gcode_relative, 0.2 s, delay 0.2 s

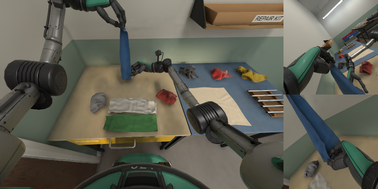R 592 67 916, -43 82 -37, 88 47 0, 7, tips 16 38 123, 21 58 124, 4 61 125, -13 58 122, -28 59 110. L 613 90 1160, 1 -57 -82, -3 82 -57, 0, tips 14 -47 121, 24 -52 125, 4 -56 125, -13 -49 122, -28 -51 109. Base. Head 0 46. Camera 127 0 1303, 61 0 -79, 0 -100 0

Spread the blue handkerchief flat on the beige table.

T1 G91 G1 X0.8 Y0.0 Z0.7 A0.0 B0.0 C0.0 S2.8
T1 M100 (thumb) -0.4 -3.3 2.8
T1 M100 (index) 0.0 0.2 2.0
T1 M100 (middle) 0.0 -2.0 1.0
T1 M100 (ring) 0.0 -6.3 0.0
T1 M100 (little) -0.1 -6.2 0.0
